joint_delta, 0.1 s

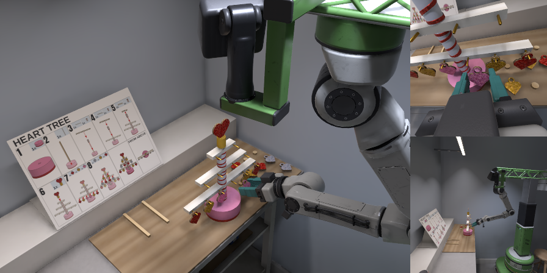R joints -14 -43 17 119 19 -14 -5, 619 -147 113, 89 0 -45, -2 -100 -4, 43. Torso joints 602. Base. Camera 169 640 962, 50 -64 -58, -81 -59 -4

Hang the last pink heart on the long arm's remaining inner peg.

R504497461440511667462494
